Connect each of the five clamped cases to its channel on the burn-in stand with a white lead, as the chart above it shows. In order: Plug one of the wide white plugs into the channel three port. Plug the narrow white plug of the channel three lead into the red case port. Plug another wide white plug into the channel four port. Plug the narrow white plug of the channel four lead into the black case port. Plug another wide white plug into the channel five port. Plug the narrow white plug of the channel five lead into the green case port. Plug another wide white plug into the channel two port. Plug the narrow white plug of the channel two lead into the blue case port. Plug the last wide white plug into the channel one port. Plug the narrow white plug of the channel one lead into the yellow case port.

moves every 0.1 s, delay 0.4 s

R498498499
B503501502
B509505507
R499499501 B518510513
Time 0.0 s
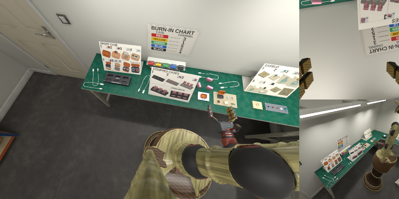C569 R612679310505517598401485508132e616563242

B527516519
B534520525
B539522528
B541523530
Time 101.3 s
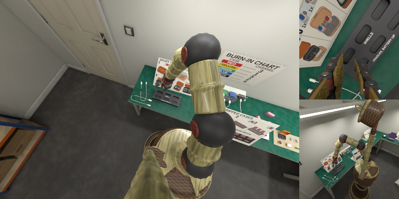C569 R520733364498599515511515402022e530568315

R470522486496512500500
R486520493498506500500
R498513497
hold
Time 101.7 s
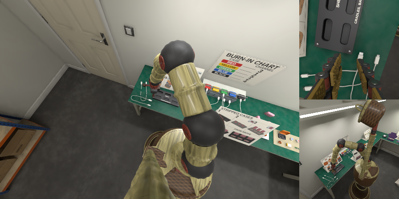C569 R500739356501600506483506402038e514574314

hold
hold
hold
R500512500499503501489
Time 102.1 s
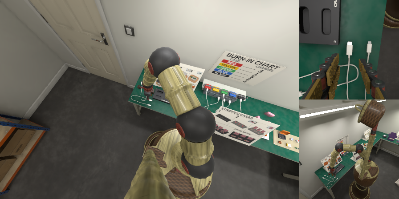C569 R494747353502600503475503403038e510580315

R500525500499506501500
R500533500498507501500
R499530501499506501500
R500524500
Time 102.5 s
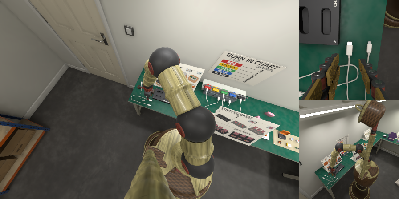C569 R494748354501600503474503404038e510581317

R501517498500502501500
R501513498
R501511499
R501507499
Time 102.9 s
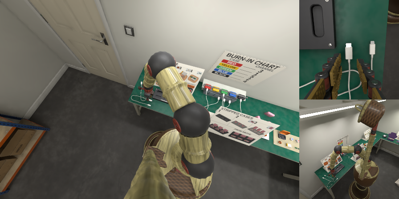C569 R494761354501600500466500406027e509592321

hold
R500502499500500500490
R500502499500500500490
R500502499500500500490
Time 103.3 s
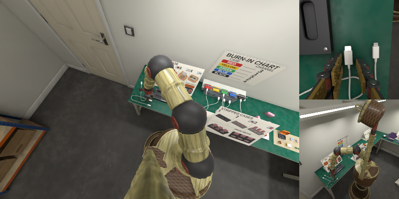C569 R494765354500600500465500406027e508597323

hold
hold
R501502498500500500475
R501501497
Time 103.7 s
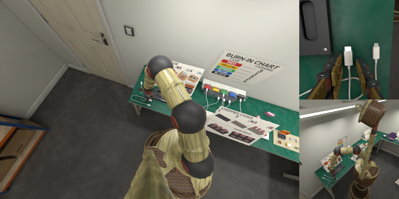C569 R493765355500600500465500406027e508597324

hold
hold
hold
hold
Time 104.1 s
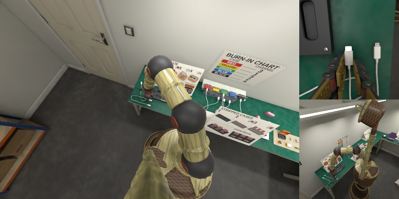C569 R493766355500600500465500406015e508597323

hold
R501488498
R501474497
R502459498502498501500
R504453496502496501500
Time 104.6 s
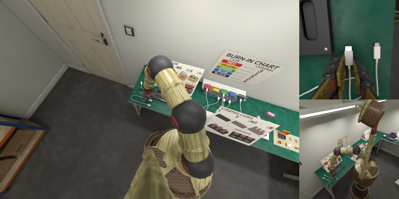C569 R494766354500600500465500406015e508597323

R507446494505493501500
R510441493506490502500
R511437492507488502500
R511436493507488501500
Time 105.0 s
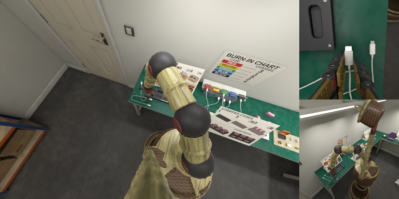C569 R495752353499600502467502405015e511584318

R509437494507487501500
R507437495506487500500
R506436496506487499500
R505436497505488499500
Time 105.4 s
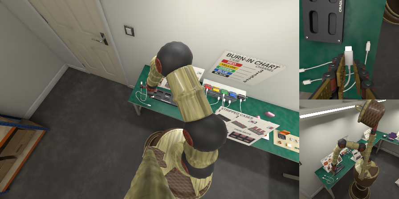C569 R499725351495599513484512402015e518562305

R505436497505488499500
R505435497505488499500
R505435497505488498500
R504435497504488498500
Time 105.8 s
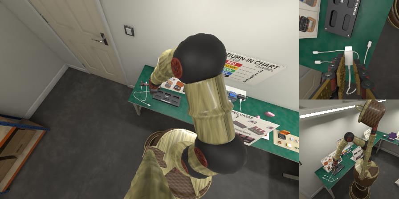C569 R501703350492598520499520402015e526544288

R503437498504488497500
R503441498504489497500
R503451498504491498500
R503462498503493499500
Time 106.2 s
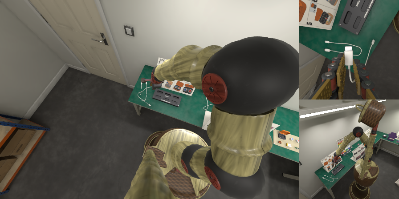C569 R502678349490596526516527405015e534531268

R502478499502496499500
R501490500
hold
hold
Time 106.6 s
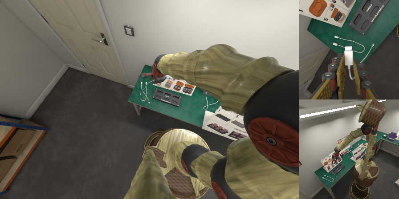C569 R503657349489595530530532410015e540525253

hold
R501498497
hold
R504498498
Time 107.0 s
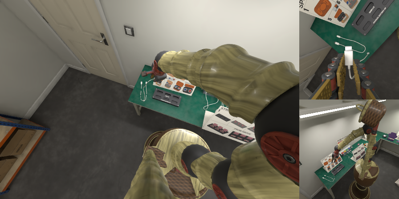C569 R503656349489595530530532410015e540524251

R510498500
R519498501500500499500
R526498502501500498500
R531498501501500498500
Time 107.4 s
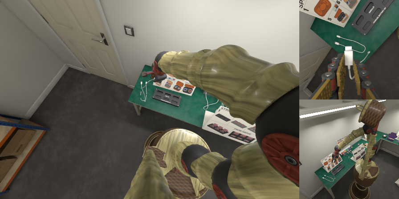C569 R504656349489595530530532410015e541524251

R533498500501500497500
R538497499500501497500
R544497500500501496500
R552497499500501495500
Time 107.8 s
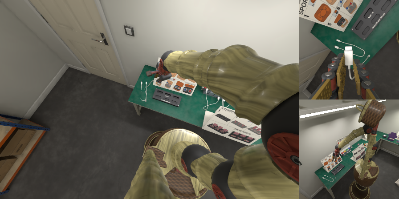C569 R513656350490595531531532411015e542524250

R559497498500501494500
R564497496500501494500
R566498494499501494500
R567498491499501494500
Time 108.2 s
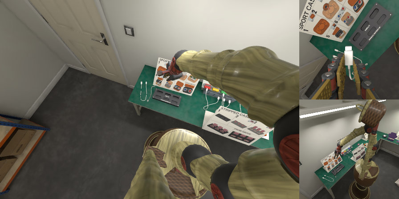C569 R530655351495595531531531410015e545524248

R567498489499501494500
R566498487498501494500
R565499486497501494500
R563502487496500494500
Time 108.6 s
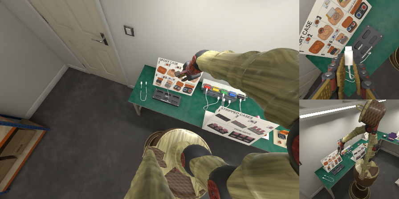C569 R555655350501595531533529410015e548524247

R560507489496500495500
R556514491495499496500
R552523492495499497500
R549533493495498497500
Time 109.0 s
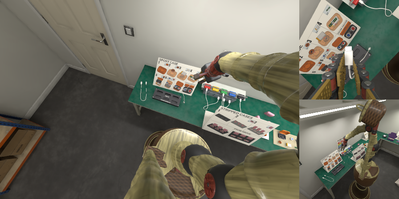C569 R584656345508596527535523409015e551524248

R548542494496497497500
R546549497495494498500
R543553500495492498500
R539555503494490499500
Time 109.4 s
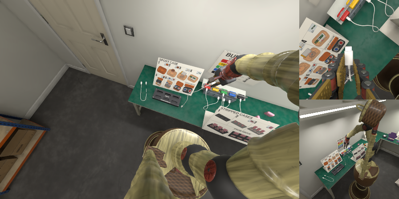C569 R602664343510597522537517408015e560527259

R535556505494489499500
R533556506494486500500
R533555507495482500500
R533553506495478500500
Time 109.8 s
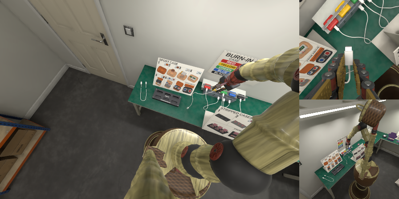C569 R619686343509598515546509412015e575538276

R532550506494473500500
R531549507494470501500
R531549507495469501500
R527553506497473501500
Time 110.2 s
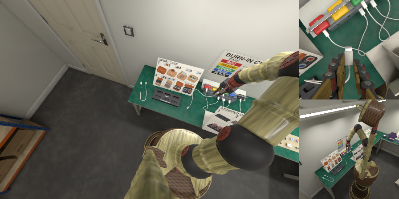C569 R633708346505600508566503425015e591554290

R521557505499481500500
R514557503502489499500
R507551502
R503542502503499498500
